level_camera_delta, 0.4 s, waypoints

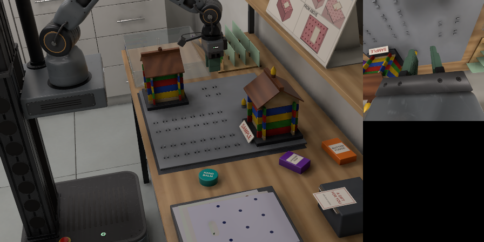R 55 731 1494, 0 100 0, -20 0 98, 31. Base. Camera 890, -4 53 84, 100 7 0

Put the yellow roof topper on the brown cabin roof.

R600595464500500499500 B500500500
